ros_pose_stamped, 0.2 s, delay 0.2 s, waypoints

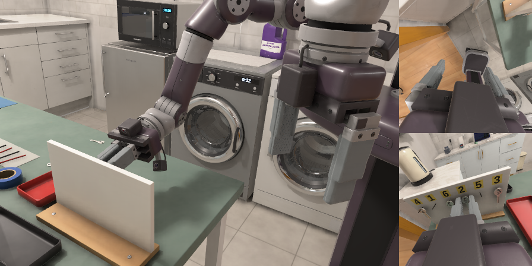R 659 -27 107, 75 62 -22, 61 -78 -10, 18. L 443 240 241, 0 0 -100, 0 -100 0, 94. Base. Camera 676 482 418, -34 -84 -42, -94 35 6
right_pose: {position: {x: 0.6588, y: -0.0273, z: 0.1069}, orientation: {x: -0.748, y: -0.226, z: -0.577, w: 0.239}}
right_gripper: {position: 0.0184}
left_pose: {position: {x: 0.4429, y: 0.2396, z: 0.2414}, orientation: {x: 1.000, y: 0.000, z: -0.001, w: 0.000}}
left_gripper: {position: 0.0940}
base: {forward: 0.0000, left: 0.0000, turn_left: 0.000}

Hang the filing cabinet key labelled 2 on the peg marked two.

right_pose: {position: {x: 0.6580, y: -0.0271, z: 0.1071}, orientation: {x: -0.748, y: -0.226, z: -0.577, w: 0.239}}
right_gripper: {position: 0.0299}
left_pose: {position: {x: 0.4432, y: 0.2396, z: 0.2412}, orientation: {x: 1.000, y: 0.000, z: 0.000, w: 0.000}}
base: {forward: 0.0002, left: -0.0002, turn_left: 0.000}
